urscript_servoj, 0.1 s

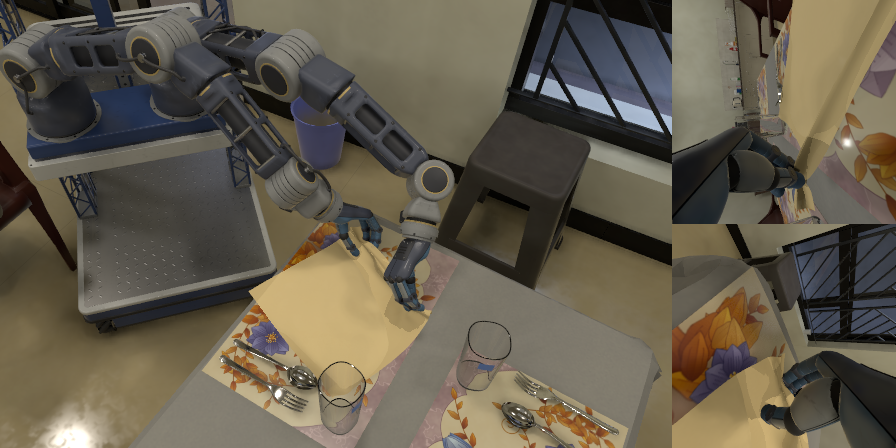R joints -51 64 -16 63 -104 -32 46, 699 412 22, 51 15 -85, -36 93 -5, 15, tips 12 25 105, 17 52 106, 3 53 105, -11 54 102. L joints 34 68 -5 49 69 59 -153, 872 446 63, 61 17 -77, -36 93 -8, 0, tips 14 -34 106, 19 -43 106, 5 -37 104, -11 -38 102. Torso joints 406. Camera 1345 150 937, -60 19 -77, 28 96 2
servoj([-0.8897, 1.1092, -0.2745, 1.1041, -1.8081, -0.5663, 0.7970]) # right
rq_move(207) # right
set_thumb([0.012, 0.025, 0.105]) # right
set_index([0.017, 0.052, 0.106]) # right
set_middle([0.003, 0.053, 0.105]) # right
set_ring([-0.011, 0.054, 0.102]) # right
servoj([0.5921, 1.1867, -0.0903, 0.8501, 1.2093, 1.0312, -2.6669]) # left
rq_move(255) # left
set_thumb([0.014, -0.034, 0.106]) # left
set_index([0.019, -0.043, 0.106]) # left
set_middle([0.005, -0.037, 0.104]) # left
set_ring([-0.011, -0.038, 0.102]) # left
set_torso([0.406])

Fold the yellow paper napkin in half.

servoj([-0.8861, 1.1067, -0.2725, 1.1099, -1.8062, -0.5667, 0.7905]) # right
rq_move(236) # right
set_thumb([0.012, 0.029, 0.105]) # right
set_index([0.017, 0.045, 0.106]) # right
set_middle([0.003, 0.048, 0.105]) # right
set_ring([-0.011, 0.049, 0.102]) # right
set_thumb([0.017, -0.067, 0.091]) # left
set_index([0.015, -0.025, 0.098]) # left
set_middle([0.004, -0.032, 0.101]) # left
set_ring([-0.011, -0.039, 0.102]) # left
